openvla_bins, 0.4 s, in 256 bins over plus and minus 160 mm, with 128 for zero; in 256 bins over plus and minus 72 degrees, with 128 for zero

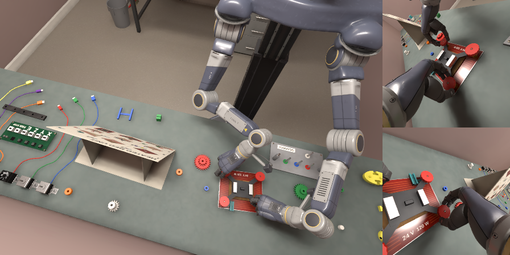R 152 193 894, -3 47 88, -88 41 -25, 34, tips 13 21 124, 24 69 125, 7 71 125, -10 43 56, -22 41 51. L 285 319 833, -4 47 88, 84 49 -23, 34, tips 17 -22 124, 24 -71 125, 6 -71 125, -10 -43 56, -22 -42 51. Base. Camera 921, 3 -47 -88

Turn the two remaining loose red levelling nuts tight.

128 128 128 128 128 128 100 120 99 137 130 142 131 129 143 133 128 128 128 128 128 128 128 128 128 128 128 128 98 130 154 136 130 113 132 128 114 133 128 128 128 128 128 128 128 128 128
